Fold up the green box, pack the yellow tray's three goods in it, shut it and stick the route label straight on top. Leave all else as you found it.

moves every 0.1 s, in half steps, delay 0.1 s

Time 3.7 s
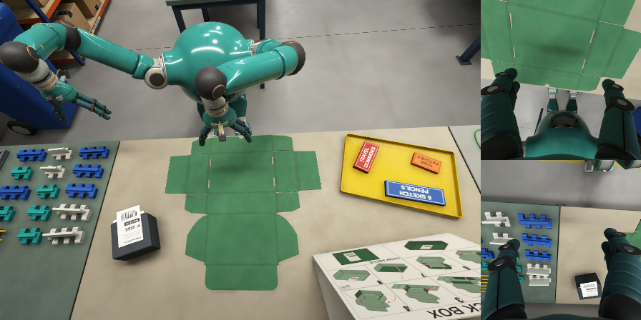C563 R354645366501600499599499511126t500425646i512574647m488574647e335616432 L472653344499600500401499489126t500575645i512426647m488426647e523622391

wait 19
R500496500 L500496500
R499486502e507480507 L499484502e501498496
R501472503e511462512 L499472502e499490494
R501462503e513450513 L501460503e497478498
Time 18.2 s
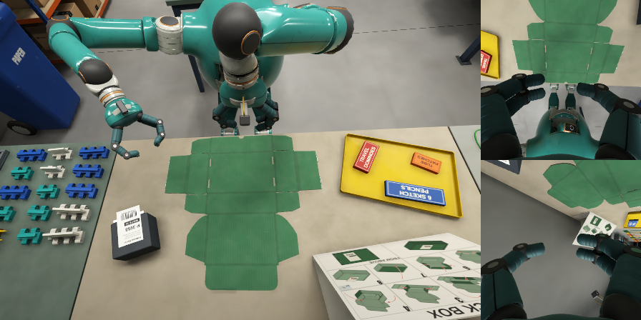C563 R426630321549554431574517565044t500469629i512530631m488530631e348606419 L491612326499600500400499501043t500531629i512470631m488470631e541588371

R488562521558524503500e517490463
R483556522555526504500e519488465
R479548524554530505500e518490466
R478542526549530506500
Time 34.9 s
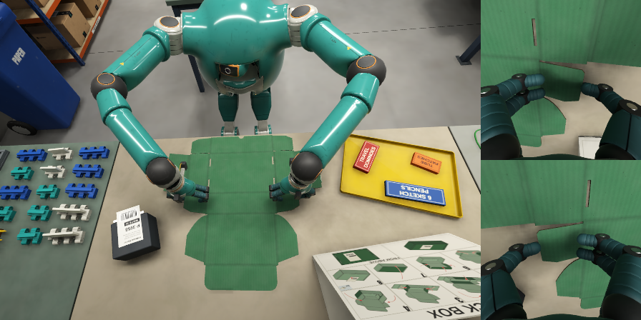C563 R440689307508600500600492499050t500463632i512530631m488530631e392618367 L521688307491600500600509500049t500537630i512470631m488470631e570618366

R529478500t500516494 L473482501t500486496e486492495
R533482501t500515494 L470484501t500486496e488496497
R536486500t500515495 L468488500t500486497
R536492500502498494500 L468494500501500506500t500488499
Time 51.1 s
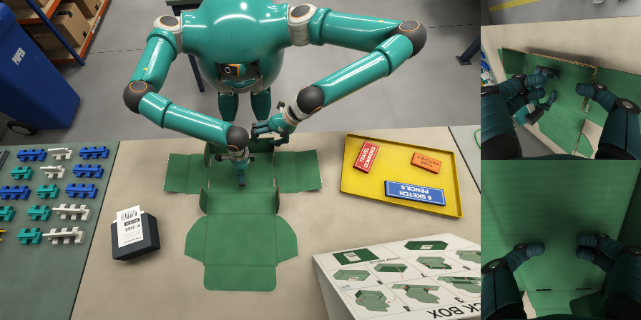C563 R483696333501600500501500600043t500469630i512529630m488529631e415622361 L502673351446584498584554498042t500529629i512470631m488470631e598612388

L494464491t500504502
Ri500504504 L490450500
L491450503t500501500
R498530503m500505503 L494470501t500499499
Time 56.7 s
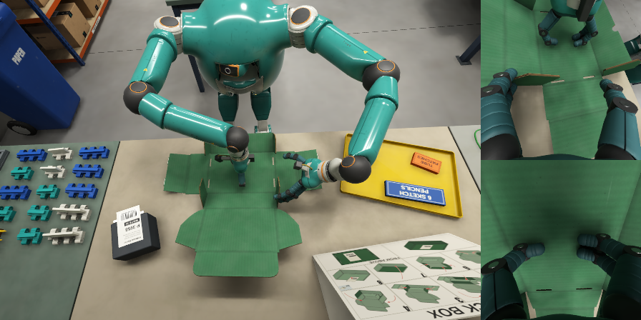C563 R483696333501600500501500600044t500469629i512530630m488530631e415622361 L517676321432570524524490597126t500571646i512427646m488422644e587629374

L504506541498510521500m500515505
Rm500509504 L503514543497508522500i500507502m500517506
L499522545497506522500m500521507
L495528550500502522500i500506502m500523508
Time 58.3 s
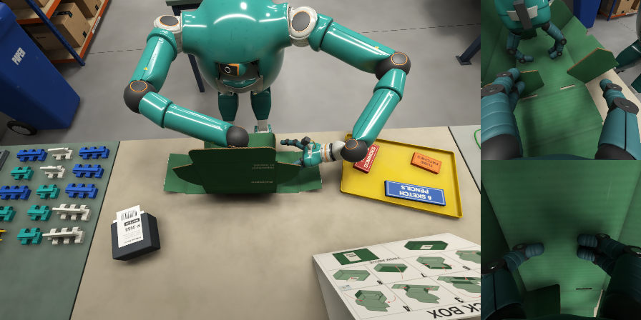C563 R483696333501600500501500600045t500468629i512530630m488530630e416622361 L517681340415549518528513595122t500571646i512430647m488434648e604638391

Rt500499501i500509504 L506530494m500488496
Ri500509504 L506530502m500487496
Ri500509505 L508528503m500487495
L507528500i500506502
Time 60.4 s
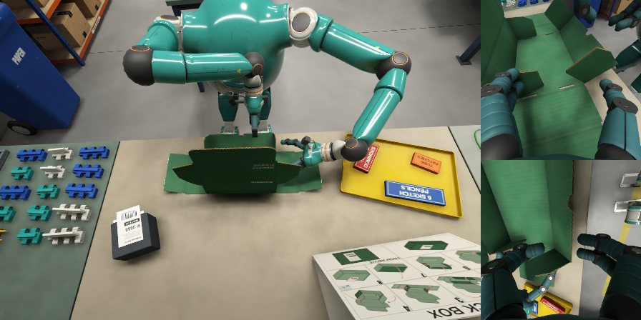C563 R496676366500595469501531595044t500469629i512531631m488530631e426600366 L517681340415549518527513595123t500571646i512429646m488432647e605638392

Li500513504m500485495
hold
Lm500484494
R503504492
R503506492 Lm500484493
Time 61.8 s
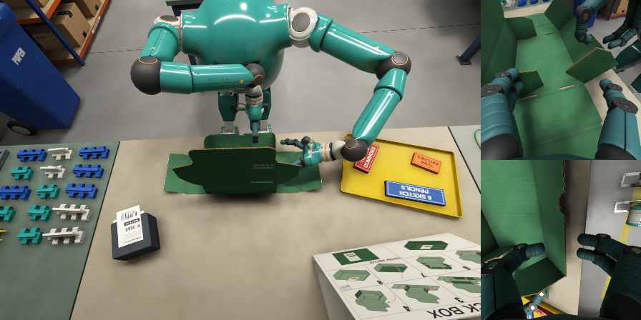C563 R496687366500595469501531595044t500469629i512531631m488530631e429606364 L517682340415549518528513595124t500571646i512429646m488431647e605638392

R499498451e492496502 Lm500481492
R501478452 Lm500481492
R502472461
R502474468i500499500 Li500517504m500481492
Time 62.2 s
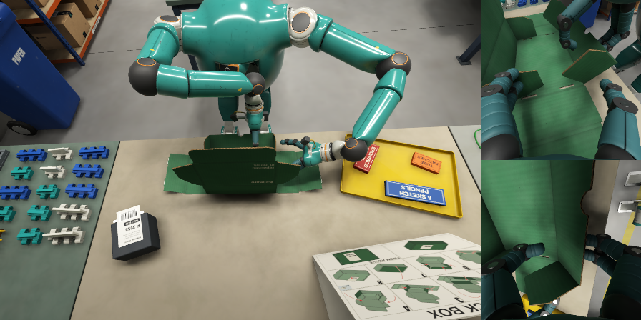C563 R496686358500595469501531595045t500469629i512531631m488531631e427607364 L517682340415549518528513595124t500571646i512429646m488431647e605638392

R501480469
R503486471 Lm500480492
R502490472i500498499m500498499 Lm500481492
R502494475 Li500519505
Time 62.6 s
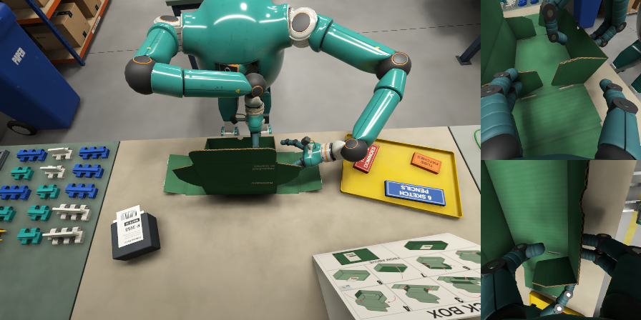C563 R496682352500595469501531595046t500469629i512532631m488532631e425605364 L517682340415549518527513595125t500571646i512428646m488430647e605638392

R502496475500502500500i500497499m500497499 Li500520505
R502498482
Ri500496499 Li500522505
Rm500496499 Li500523505m500483492
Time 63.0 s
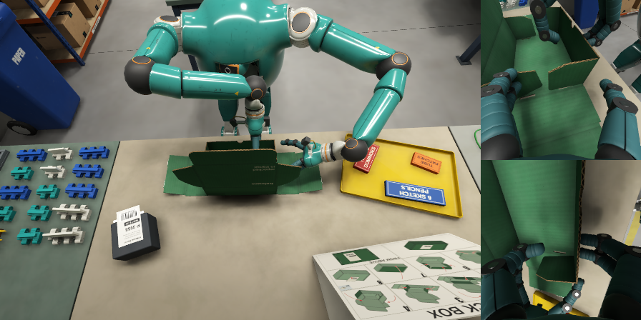C563 R496681349500595469501531595046t500469629i512532631m488532631e425605364 L517682340415549517527513595126t500571646i512427645m488429646e605638392

hold
R502500494i500496498 Lt500498500i500518504m500492496
R502500489i500496498 L499528497516490494500t500495501i500510503m500501500
R502502487i500496498m500496498 L496528495516484494500t500489503i500512504m500509503
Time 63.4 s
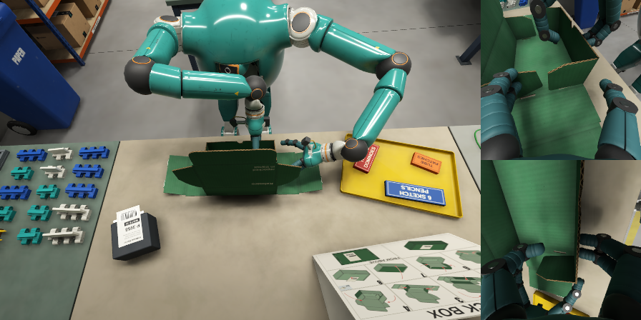C563 R496681349500595469501531595045t500469629i512531631m488531631e425605364 L517682339414549517526513596124t500570646i512428646m488430646e605638392

R501502484 L494528494516480494500t500483503i500517504m500514503
R502502482i500496499m500496499 L494528494516478494500t500487502i500514503m500512503e504512508
R502502487m500496499 L493528500518474495500t500508498i500500499m500496499e508506513
L489528505519472496500t500514497m500490498
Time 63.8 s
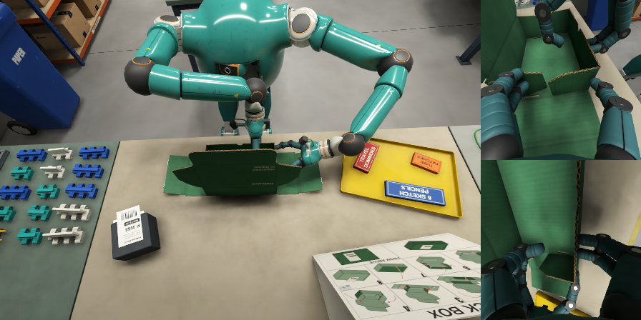C563 R496681346500595469502531595044t500469629i512530630m488530630e425606364 L515681338413548505513512598100t500555649i512436647m488441649e607638395

L488528507521470495500t500515496i500496499m500489497
L489528502521468495500t500506498m500491497
L490526500521466497500t500501500m500493498
Ri500499500 L491526496520468499500t500499500i500504502
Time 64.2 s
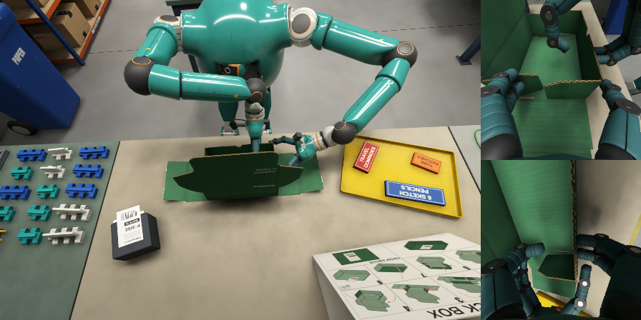C563 R496681346500595469502531595043t500469629i512528630m488529630e424606364 L511681339413549489493509599123t500570645i512428645m488433646e610635399

Rm500498500 L497526498519478501500i500505502
Ri500500501 Li500506503
Li500507503
Ri500501500m500498500
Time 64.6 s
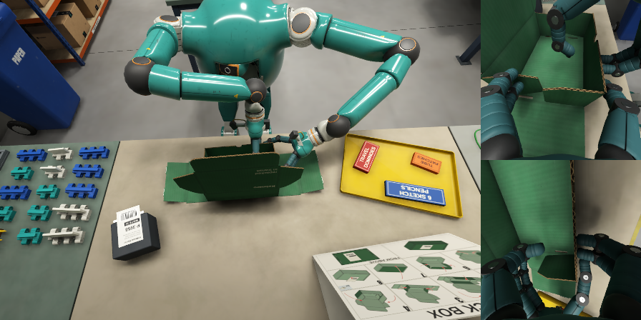C563 R496681346500595469502531595043t500469629i512528630m488529630e425606364 L509681339415549480482508598122t500569645i512428646m488432646e611633401

L507528497t500497500i500508501m500501499
Rm500498500 L506528494t500495500i500507501m500505500
R502502497 L504528493i500507501
R501498506i500501500 L504528493t500497502m500505502
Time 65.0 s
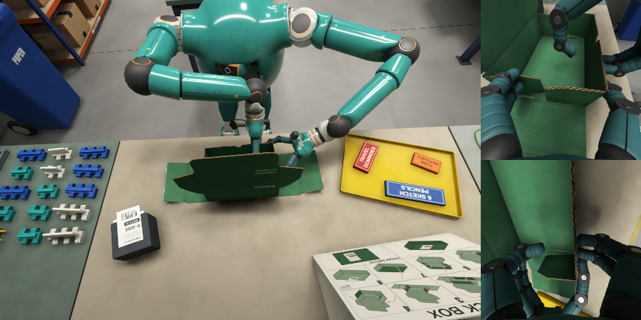C563 R496681346500595469502531595043t500469629i512529630m488529631e424606364 L509681338415548480481508598118t500567645i512431645m488433646e611633401

R499492516m500499499 Lt500484504i500514504m500514504
R488484514510504500500m500501499 L505528496t500471504i500523505m500523504
R476478503523510498500m500502500 Lt500469502i500525504m500525503
R466476494530514499500 Lt500474500i500524503m500523502
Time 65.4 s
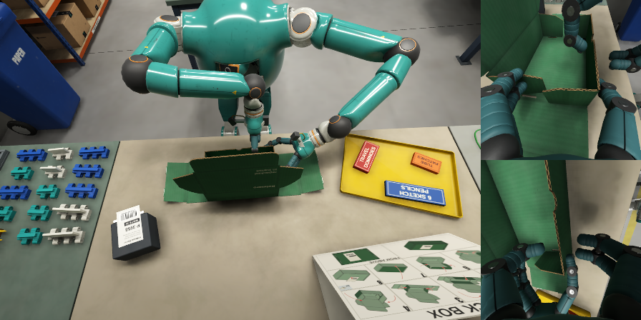C563 R495678349499596474504526596043t500469629i512530630m488529630e423604364 L510680337415548479481508598106t500560648i512435647m488440648e610633400

R460476488533516498500 Lt500476500m500518501
R450480485531522497500 Lt500481500i500522502m500509500
R441486484526526493500e442502507 Lt500488500i500517502m500498500
R431494485519532493500 Lt500495501i500513503m500491500
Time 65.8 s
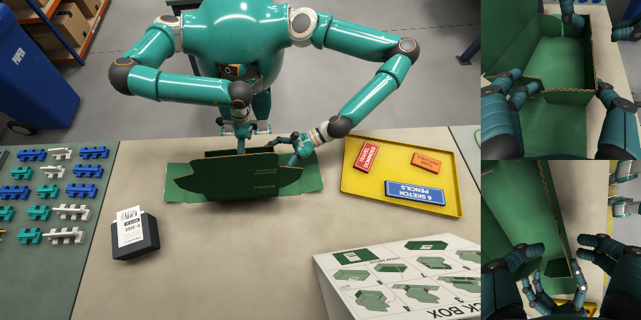C563 R485673348500600496518504598044t500469629i512530630m488530630e414606364 L509680338415548480482508598095t500557647i512434646m488456649e610633400

R422498486511536495500 Lt500498500i500510502m500488499
R420502490507538497500 Lt500501500i500508502m500487499
R420502490505538496500 L505530496t500502500i500506502m500487499
R423504489506538494500e428498531 Lt500502500i500505502m500489499
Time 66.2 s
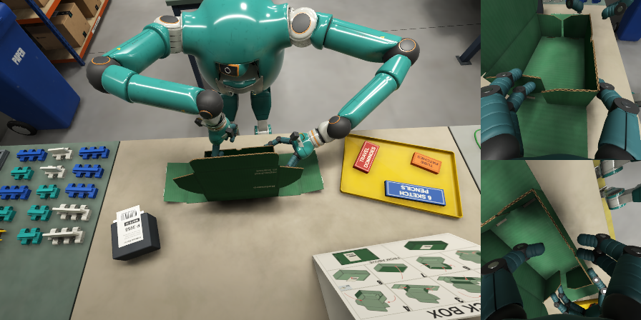C563 R468672346505600503544495590044t500469629i512530630m488530630e397606368 L509680338415548481482508598102t500561647i512434646m488450648e610633400

R421502488508538496500 Lt500501500i500504501m500489499
R421502488507538497500
R420502490505538496500 Lt500499500i500504501m500491499
R420504490505538496500 Lt500499500m500490499
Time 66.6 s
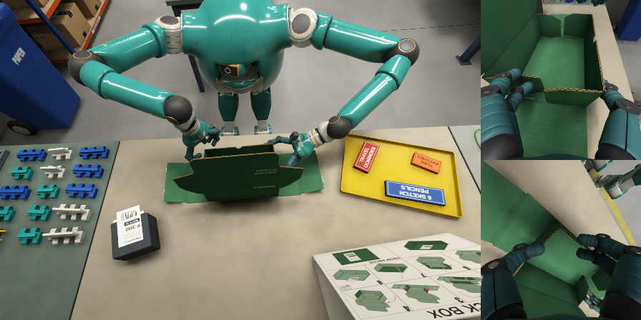C563 R451672345510599505567490573044t500469629i512530630m488530630e382607375 L509681338415548481483508598108t500565646i512433646m488447648e610634400

R421502488505538496500e443500546 Lt500499500
R421502488507538497500e451498544 Lt500499500
R421502488508538496500e453502545
R421506488506538494500e453506548
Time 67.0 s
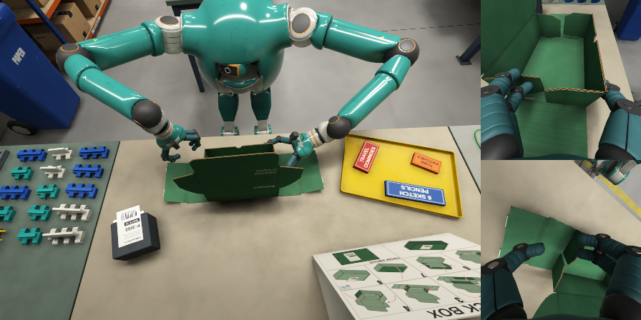C563 R433672343515599506585484550044t500469629i512530630m488530630e369607385 L509681338415548481483508598110t500567645i512432645m488447648e610633400

R424508487505536496500e460504545 Lt500499501
R432522486506536494500
R442540482504538493500
R457572478504536491500 Li500504501
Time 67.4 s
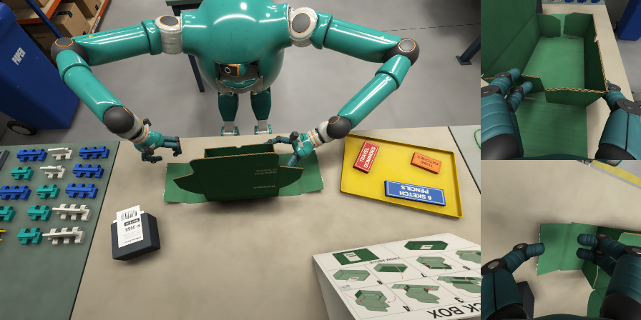C563 R417675341521598505595478524044t500469629i512530630m488530630e360609395 L509681338415548481483508598111t500568645i512432645m488446648e610633400

R472590474502532489500 Lt500496501
R486566481502520494500 Li500505502m500492499
Lt500495501i500506502
Lm500493499
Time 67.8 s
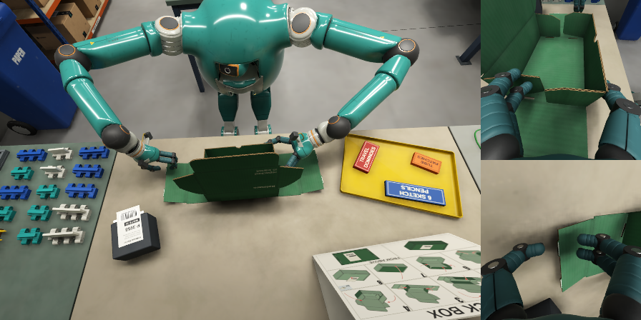C563 R412689337527596502596473505044t500469629i512530630m488530630e357615397 L509681338415549481483508598111t500567645i512432646m488446648e610633400

R502502497500500500500 Lt500495501
R503504495
R510518492
R518532491500498500500 Lt500497501
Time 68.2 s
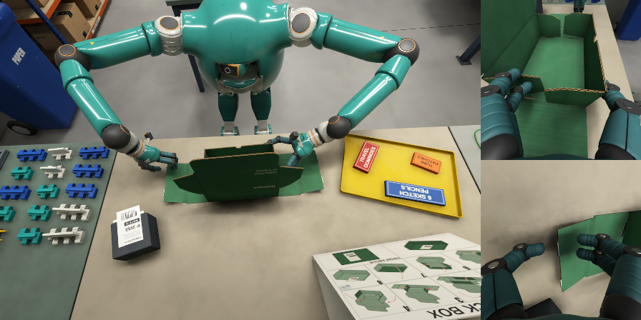C563 R412690337527596501596473505044t500469629i512530630m488530630e357615396 L509681338415548481482508598110t500566645i512432646m488446648e610633400

R536526493501498496500e516508477
R553508497501500491500e516498480 Lm500493499
R549480499501500488500e508494491 Lt500497501
R534458499501500484500 Li500505502
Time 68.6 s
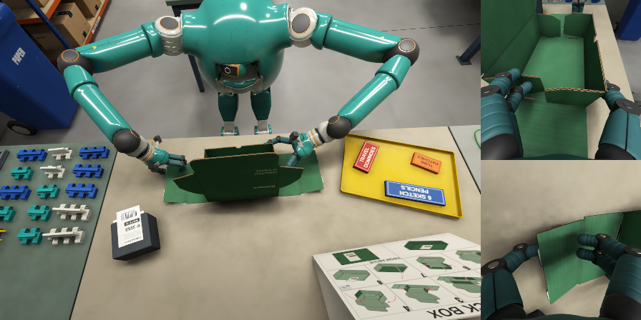C563 R421693336531595502595469506044t500469629i512530630m488530630e359616392 L509681338415548481482508598110t500566645i512432646m488446648e610633400

R530440499502500479500 Lt500498501m500492499
R533432498501500477500 Li500505501
R543428497501500477500 Lt500496500i500506501m500494499
R553430500503500478500t500501500 Lt500494501i500507502m500496500
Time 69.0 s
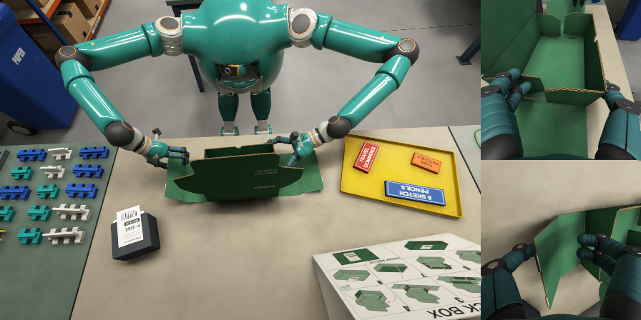C563 R428679337546589502589454505044t500468629i512530630m488530630e358615394 L509681338415548481482508598111t500567646i512432646m488444648e610634400

R562440498503500478500
R568448500501500477500t500502500e511494488 Lt500496501m500496499
R572458500501500477500e511494488 Li500506502m500495499
R575466500501500477500e514498483 Li500507502m500496499
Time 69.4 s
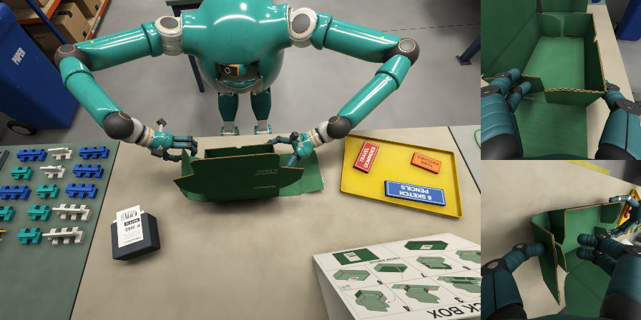C563 R442666338560580503580440505044t500468630i512530630m488530630e359613393 L509681338415548481482508598110t500566645i512432646m488444648e610633400

R577480501503500478500 Li500506502m500495500
R572488500503500481500 Lt500497501
R546498500502500487500 Lt500498501
Lt500497501
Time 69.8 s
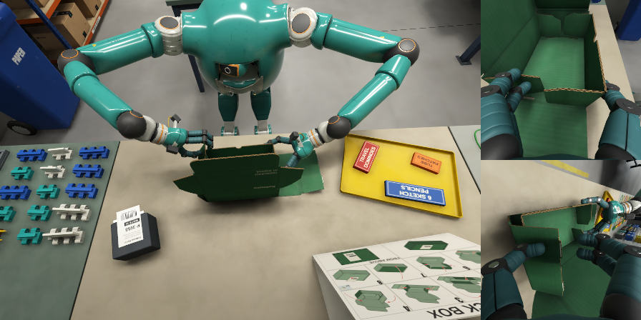C563 R457661338571570504570429504044t500469629i512530630m488530630e363614389 L509681338415548480482508598110t500566645i512432646m488444648e610633400

R502502497t500501500 Lt500495501i500507501m500496499
Lt500494502i500508502m500497500
R498502496t500504500i500497500m500497500 Lt500493501
R468502493499500504500t500505500i500495500m500495500 Lt500495501
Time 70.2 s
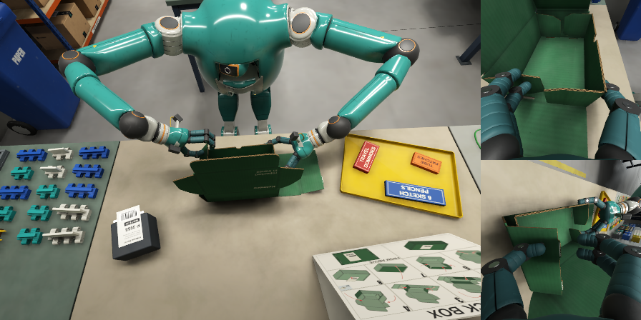C563 R458661338572569504569428504043t500470629i512530630m488530630e363615388 L509681338415548481482508598110t500565646i512433646m488444648e610633400

R433500489500500510500t500505500 Lt500496501i500507502m500496500
R415498486501500513500i500495500m500495500e480486530 Lt500498501i500506502
R414498485500498514500t500500501i500500501m500500501 Lm500495499
R415496486498498513500t500500499i500499499m500499499 Lt500498500i500505501
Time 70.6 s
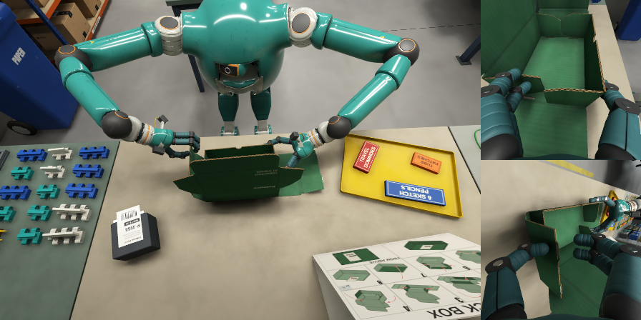C563 R443660337567574504574433504033t500474629i512524630m488524630e360613393 L509681338415549481482508598110t500565646i512433646m488444648e610633400

R415500486499500512500t500502498i500497499m500497499 Li500506501
R417510487501500513500t500503498i500496499m500496499
R422522491500500514500t500503499m500496499 Li500505502m500494500
R423528492500500514500t500500501i500500501m500501501 Lt500498501
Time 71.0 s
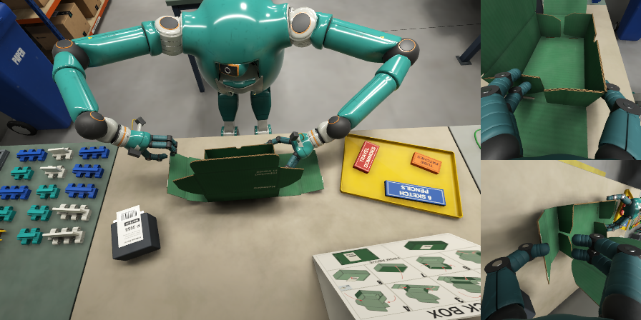C563 R425661335560580504580440505028t500476628i512522630m488522630e356613398 L509681338415548481482508598110t500566645i512432645m488444647e610633400

R426532491500500514500e492496516
R438546492500500514500m500502501 Lm500494499
R454560493499500512500 Lt500495501i500507502m500496500
R476576496i500501500 Lt500492502i500509502m500498500
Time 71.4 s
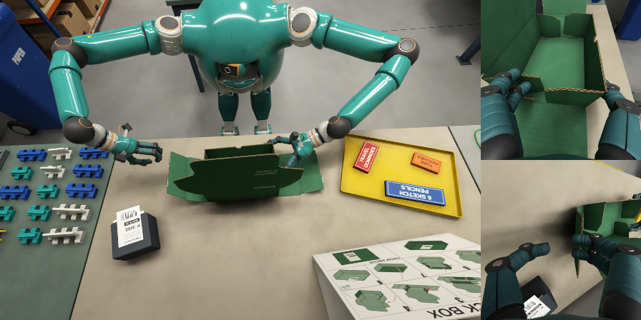C563 R410670334551586503586449505029t500476629i512522630m488523630e354613402 L509681338415548481482508598111t500566646i512432646m488444648e610633400

R498578496 Li500510502m500499500
R531552497 Lt500491501i500511502m500500499
R559516499 Lm500499500
R574496502e516490480 Lt500494501i500509502
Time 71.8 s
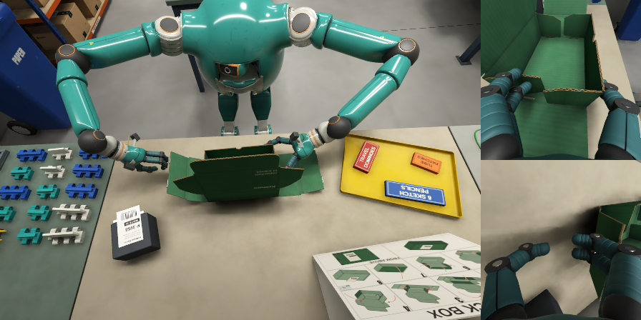C563 R412683334550586503586450505030t500476629i512523631m488523630e354617400 L509681337415548480482508598107t500563646i512433646m488445648e610633400

R575492503e518488476 Lt500497501i500507502m500497500
R574490502 Lt500498500m500496499
R574486502 Lt500499500i500506502m500495500
R574484502 Lt500499500
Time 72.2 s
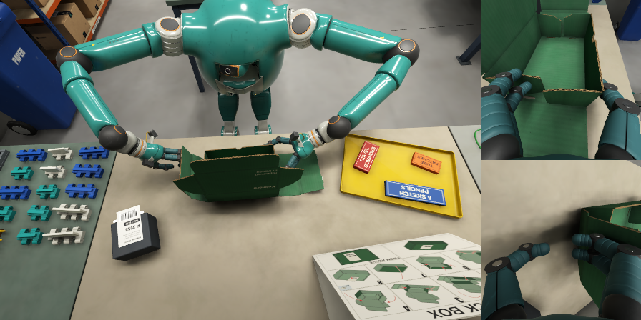C563 R428680335550587503586450505030t500476629i512523631m488523630e357616395 L509681338415548480482508598108t500564646i512433646m488445647e610634400

R575484503 Li500506501
R575492500 Lt500498500i500506501m500495499
R572500500 Lt500498500
R562510501e531496468
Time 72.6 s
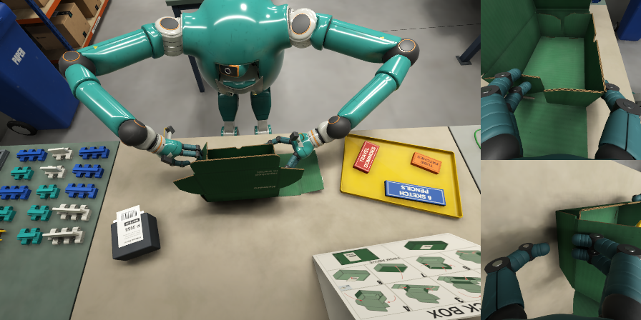C563 R443678336550587503586450505029t500476629i512523630m488522630e363615389 L509681338415548480482508598110t500565645i512433645m488444647e610634400

R555520501i500501501m500502501 Li500506502
R537526499499500512500 Lm500496500
R519526501500500524500i500504504m500506504 Lt500498501i500509503
R510528500501498530500i500506506m500508506
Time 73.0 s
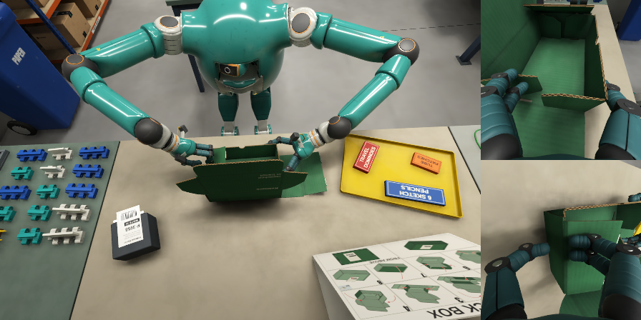C563 R452678336546589502588454506025t500476629i512519626m488518626e368614383 L510681337415549480481508598114t500565645i512428644m488440647e610633400

R507530500501498530500i500507507m500509507 Lt500497501i500511503
R506534499500500532500i500508508m500510508 Lt500493502i500513504m500503501
R506536499499500533500i500509508m500511508 Lt500490502i500516504m500505501
R503540499499500533500i500511509m500513509 Lt500489502i500517504m500507501
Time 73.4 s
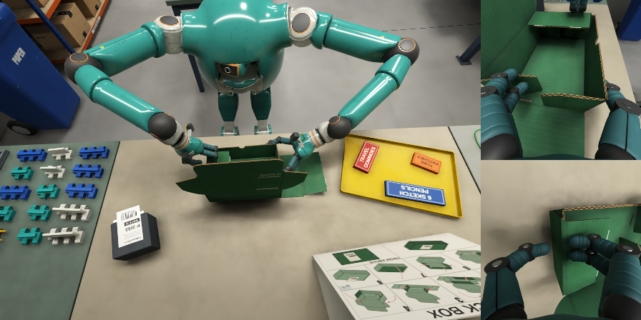C563 R453679336528596500596472506025t500476629i512518626m488518626e375610378 L510681337415549480481508598114t500565646i512428644m488440647e610633400

R501548498498500532500i500513510m500514510e548492472 Lt500488501i500518504m500508501
R496550499496502534500i500512510e550492473 Lt500490501
R495534497494502530500i500504505m500498499e545486480 Lt500493501i500516504m500505501
R495528497494500523500i500499502m500493496e536496483 Lt500496501i500514504m500500501
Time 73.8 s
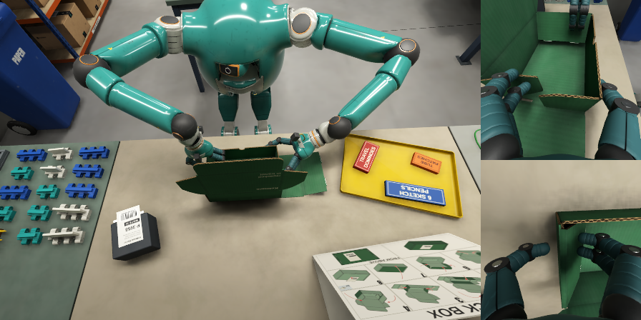C563 R453685337506600498600494506039t500476629i512532635m488532635e385608373 L510681337415548480481508598106t500560646i512429644m488445647e610633400

R497530498494500515500i500496500m500491495e526504486 Lt500498500i500512503m500498500
R496534499497500512500i500494498m500492496 Lt500499500i500511503m500497500
R497532498495500511500i500493496m500493498 Lt500501500m500496500
R498522496i500494495m500494498 Li500510503
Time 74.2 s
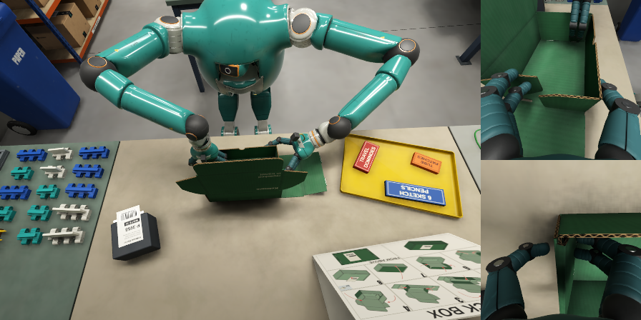C563 R453691337496600494600505506033t500476629i512528635m488525630e391607370 L510681337415548480481508598108t500561646i512429644m488444647e610633400

Lm500496500
Lt500499500i500510503m500495499
Rm500498500
Rm500498501
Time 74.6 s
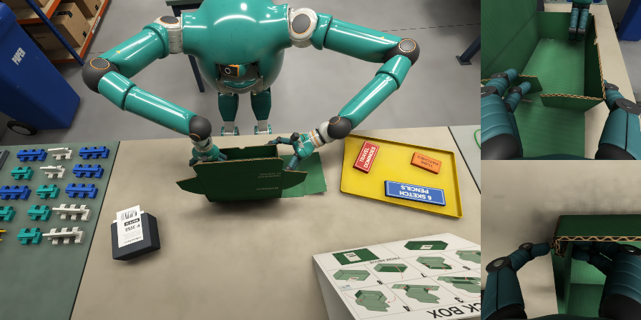C563 R453693337494600492600507506029t500476629i512524631m488521629e392608369 L510681337415549480481508598111t500564646i512428644m488444647e610633400

Rt500501500i500496500m500500501 Li500510503
Rt500504500i500495500m500501501
Rt500505501i500499500 Lt500499500
Rt500504500i500501499
Rt500503500m500501500
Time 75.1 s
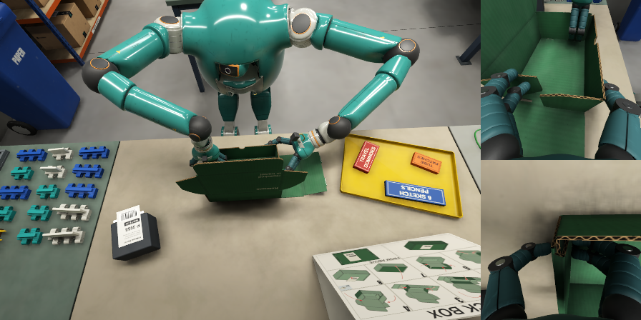C563 R453693336494600492600507506025t500480630i512522631m488522630e392608369 L510681337415549480481508598111t500564646i512428644m488443647e610633400

Rt500503500
hold
Rt500502500
Rt500502500
Lt500499500
